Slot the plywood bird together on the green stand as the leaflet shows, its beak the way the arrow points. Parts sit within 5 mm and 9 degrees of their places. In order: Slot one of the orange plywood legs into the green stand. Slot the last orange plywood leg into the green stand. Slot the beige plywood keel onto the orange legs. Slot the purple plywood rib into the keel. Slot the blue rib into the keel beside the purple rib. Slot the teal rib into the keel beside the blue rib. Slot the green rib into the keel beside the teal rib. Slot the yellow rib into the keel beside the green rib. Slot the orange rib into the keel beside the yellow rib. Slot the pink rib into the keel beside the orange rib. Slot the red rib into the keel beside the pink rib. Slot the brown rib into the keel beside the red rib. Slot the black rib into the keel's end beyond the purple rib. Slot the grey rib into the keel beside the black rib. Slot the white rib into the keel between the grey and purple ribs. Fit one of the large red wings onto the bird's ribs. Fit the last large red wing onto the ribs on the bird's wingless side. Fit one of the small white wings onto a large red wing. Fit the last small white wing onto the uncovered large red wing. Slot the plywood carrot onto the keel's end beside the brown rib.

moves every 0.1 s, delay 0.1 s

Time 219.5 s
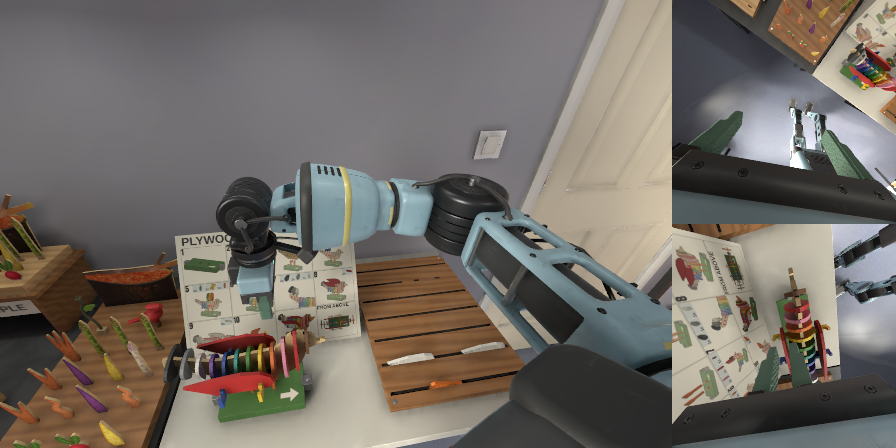C532 R470600333500600500515500401023e544548333 L399536252500600500588500548110e387493176 E472532

R557508504
R557509504
R557509504
R557509504
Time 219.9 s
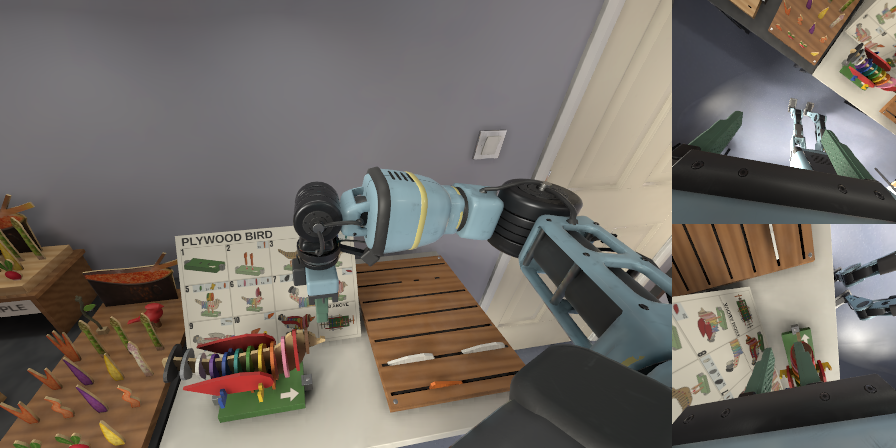C532 R495603335500600500515500401028e568550334 L399536252500600500588500548110e387493176 E472532

R556509504e554500483
R555510504500500499500
R555512504
R553520504
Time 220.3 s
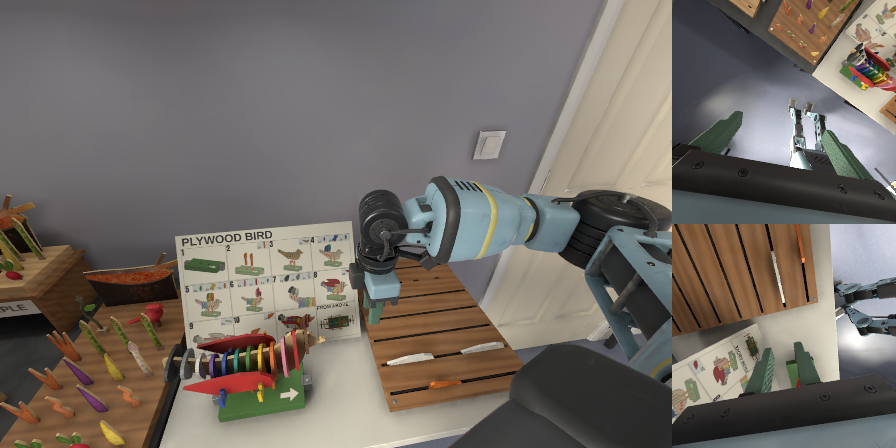C532 R519608337500600500515500401028e592551327 L399537252500600500588500548110e387493176 E472532

R548527504
R541536503
R533544502
R523546502
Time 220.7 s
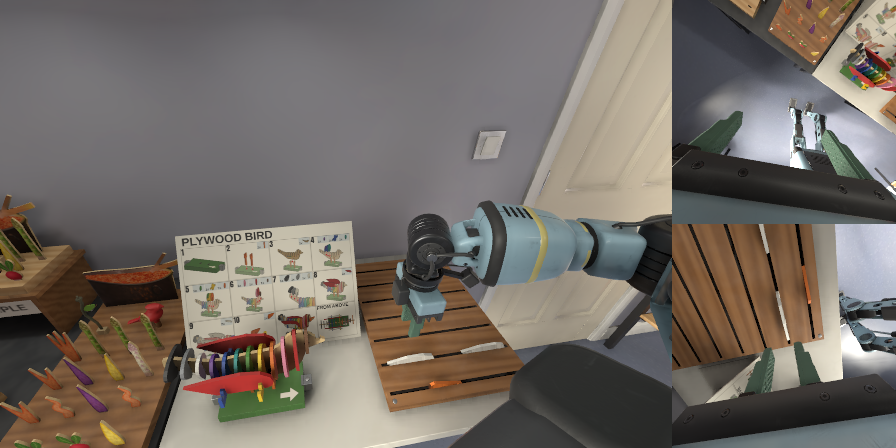C532 R538621339500600500515500401028e609554316 L399537252500600500588500548110e387493176 E472532

R513542501
R506535501
R502527500
R500517500e496502503
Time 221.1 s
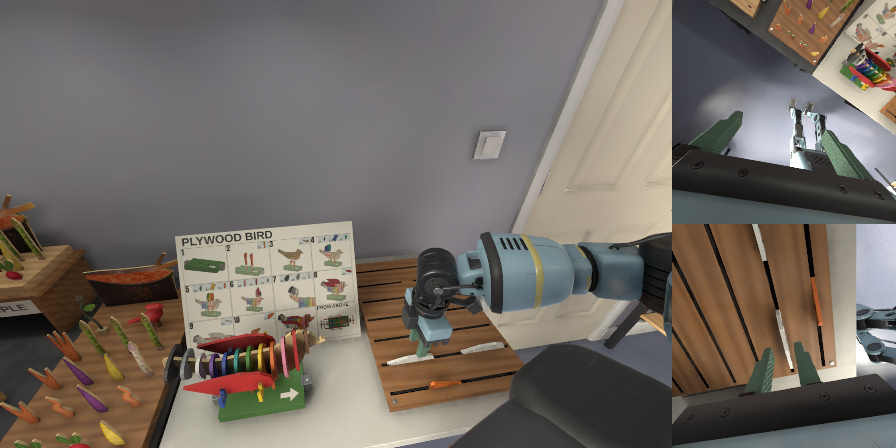C532 R544638339500600500515500401028e612559313 L399537252500600500588500548110e387493176 E472532

R500509500
R499504501
hold
R500501500
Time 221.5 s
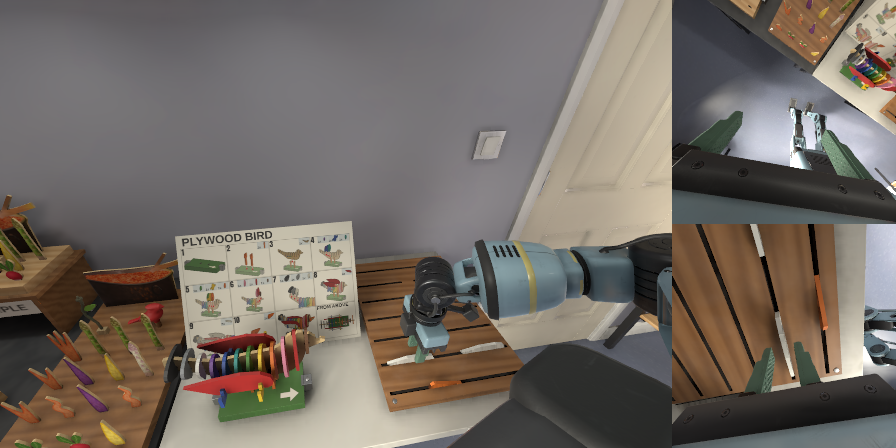C532 R544642339500600500515500401028e611560314 L399537252500600500588500548110e387493176 E472532

hold
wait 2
R501505499
R502510499
R501510500
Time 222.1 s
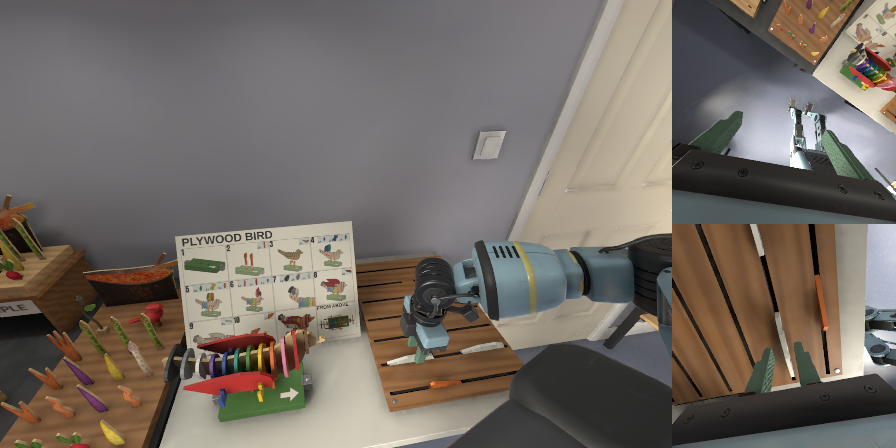C532 R544643339500600500515500401028e611560314 L399537252500600500588500548110e387493176 E472532

R500506501
R500504500
hold
hold
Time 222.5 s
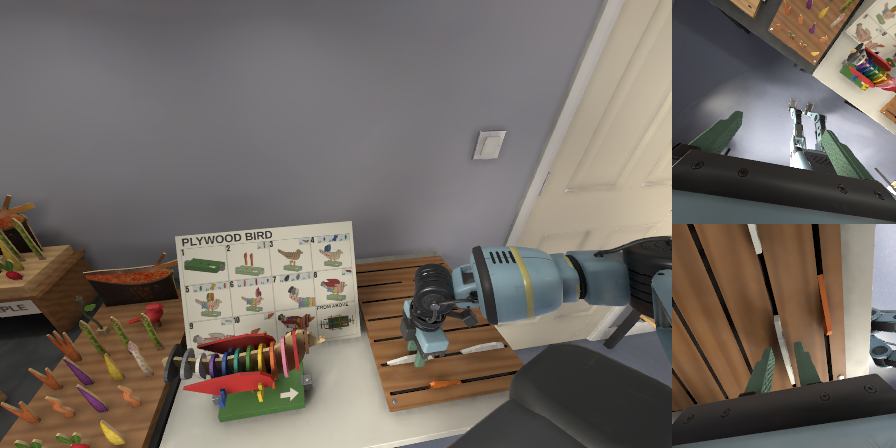C532 R544647339500600500515500401028e610561315 L399537252500600500588500548110e387493176 E472532

R500500500500499500472
hold
hold
hold
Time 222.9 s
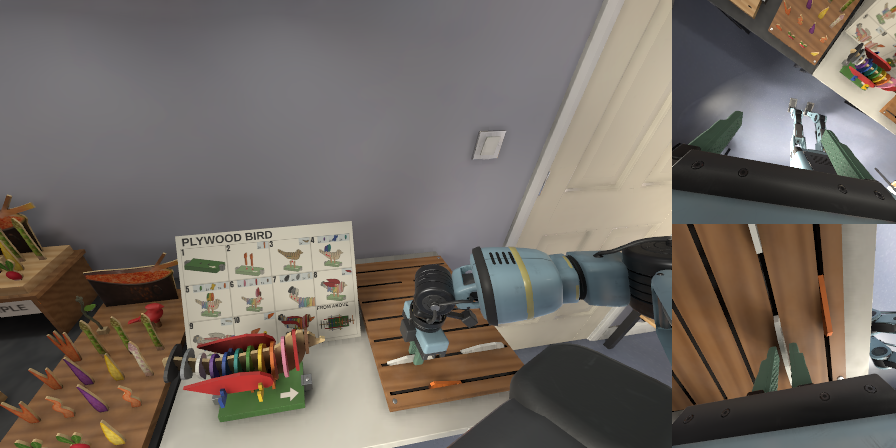C532 R544647339500600500516500401008e610561315 L399537252500600500588500548110e387493176 E472532

hold
R500495500
R500489500
R500484500
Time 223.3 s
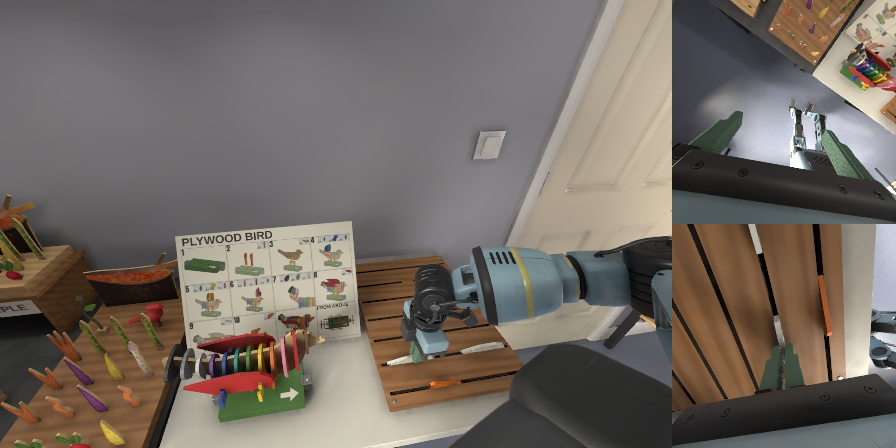C532 R544646339500600500516500401005e610561315 L399537252500600500588500548110e387493176 E472532

R499482500
R492475497
R483470493501500500500
R471468489502500501500
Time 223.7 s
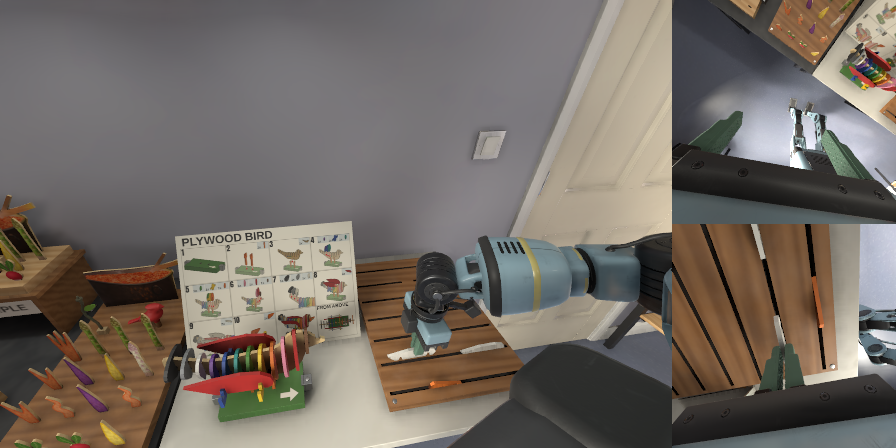C532 R543638338500600500516500401005e612559314 L399537252500600500588500548110e387493176 E472532

R462470484502501501500e479495517
R457473482503501500500e471495522
R455477482503500500500e464497524
R453479481503500501500
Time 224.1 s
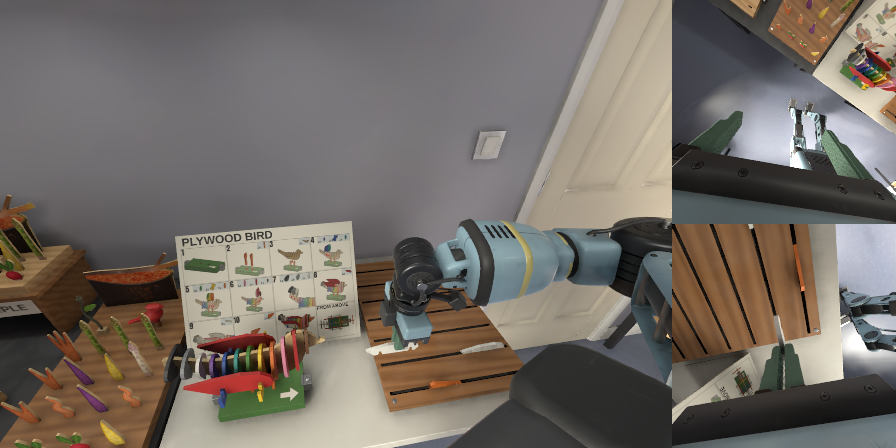C532 R528625332500600504515504401005e603557321 L399537252500600500588501548110e387493176 E472532

R453481481503500501500
R453482481503500501500
R452482481503500501500
R452481480503500501500e444492514
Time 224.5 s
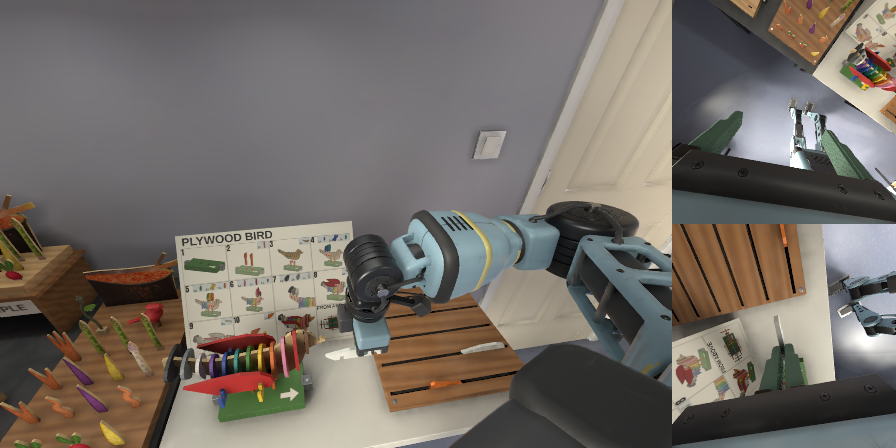C532 R508616324499600509515509402005e584556330 L399537252500600500588501548110e387493176 E472532

R452481480504500501500e444489511
R453482481504500501500
R453483481503500501500
R452484481503500501500
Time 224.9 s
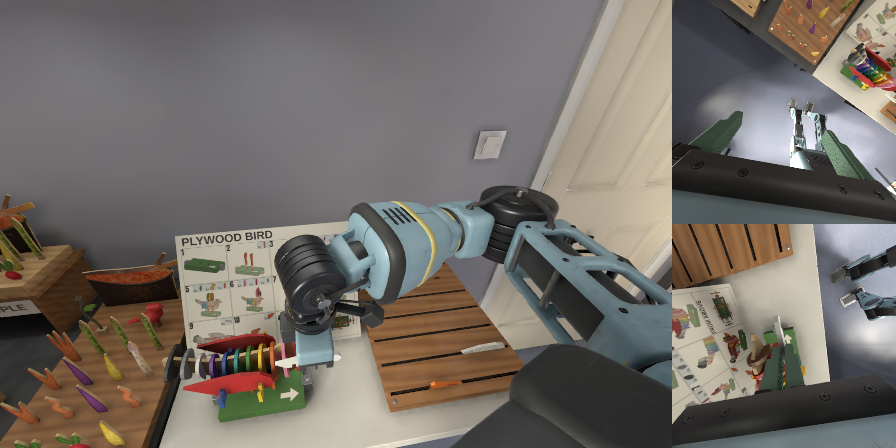C532 R487608315498599514515514402005e560552335 L399537252500600500588501548110e388493176 E472532

R452487481503500501500
R455493484503500501500
R460501487503500500500
R472510493
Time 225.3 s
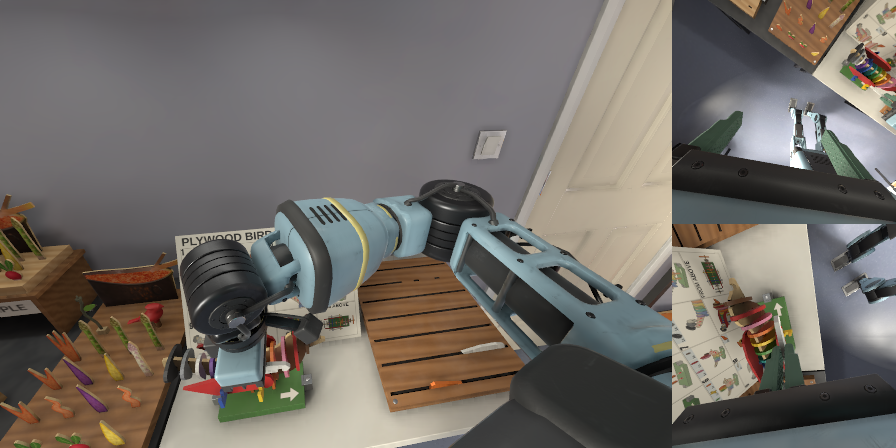C532 R466602307497598518515519403005e537549332 L399537252500600500588501548110e388493176 E472532

R484516499501499501500
R494516502
R499512503
R500508502
